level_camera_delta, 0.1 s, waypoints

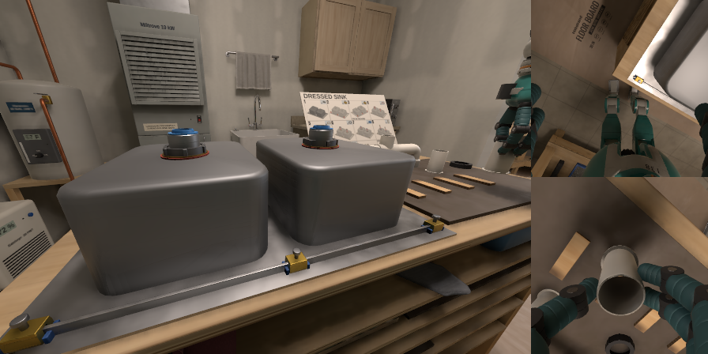R 561 76 419, 0 100 0, -52 0 -85, 31, tips 0 -25 145, 12 23 147, -12 23 147. L -309 -153 107, 0 100 0, 70 0 72, 126, tips 0 75 145, 12 -74 147, -12 -74 147. Base. Head -46 20. Camera 196, 0 34 94, 100 0 0

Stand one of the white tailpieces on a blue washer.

R386462502499500500485t500506498i500495499m500495499 L500500500500500500500 B500500500 E502499
